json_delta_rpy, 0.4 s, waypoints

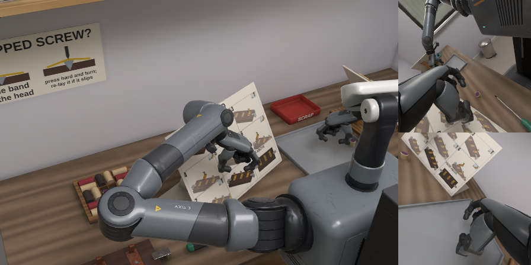R 470 -330 844, 0 0 -100, 77 63 0, 20, tips 17 21 108, 26 71 109, 6 44 75, -13 40 67. L 378 106 947, -1 0 -100, 19 98 0, 19, tips 17 -22 108, 26 -71 109, 6 -44 75, -13 -41 66. Base. Camera -440 627 1793, 72 -35 -60, -43 -90 1

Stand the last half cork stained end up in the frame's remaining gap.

{"right": {"position": {"x": 26.5, "y": -113.7, "z": -15.9}, "rotation": {"roll": -0.5, "pitch": -0.2, "yaw": -27.8}, "grip": 0.21, "thumb": {"thumb_x": 0.1, "thumb_y": -0.5, "thumb_z": 0.0}, "index": {"index_x": 0.2, "index_y": 0.0, "index_z": 0.0}, "middle": {"middle_x": 0.0, "middle_y": 0.2, "middle_z": -0.3}, "ring": {"ring_x": -0.1, "ring_y": 0.0, "ring_z": 0.1}}, "left": {"position": {"x": 0.9, "y": -69.8, "z": -120.1}, "rotation": {"roll": -0.2, "pitch": -0.1, "yaw": -9.1}, "thumb": {"thumb_x": 0.0, "thumb_y": -0.5, "thumb_z": -0.3}, "index": {"index_x": -0.2, "index_y": -0.1, "index_z": -0.1}, "middle": {"middle_x": 0.0, "middle_y": -0.5, "middle_z": -0.3}, "ring": {"ring_x": -0.1, "ring_y": 0.0, "ring_z": 0.1}}, "base": {"forward": 0.0, "left": -0.1, "turn_left": 0.0}}
